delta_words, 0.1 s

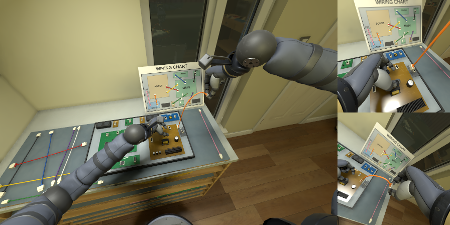R 153 297 391, 0 100 0, -19 0 98, 5, tips 16 34 124, 15 61 125, 6 45 63, -10 43 56, -22 41 51. L -15 527 388, 58 81 11, 19 0 -98, 18, tips 15 -24 124, 15 -69 125, 6 -44 74, -10 -40 66, -21 -39 60. Base. Camera 626, 0 71 70, 100 0 0

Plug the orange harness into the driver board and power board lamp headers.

R right 0 close 5t501508498i501492498m500500501r500500500l500500500 L close 1t500500499i500500500m500500500r500500500l500500500 B500500500
